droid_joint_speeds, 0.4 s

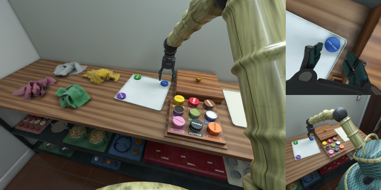R joints 131 -2 6 79 -4 -53 20, 879 -146 891, -1 0 -100, -21 -98 0, 71. Torso joints 525. Base. Head 1 41. Camera 135 2 1381, 75 2 -66, 2 -100 0

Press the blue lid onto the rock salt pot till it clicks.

[-0.12, -0.02, 0.00, -0.11, 0.00, 0.01, 0.00, 0.37, 0.001, 0.000, 0.000, 0.000, 0.00, 0.00]
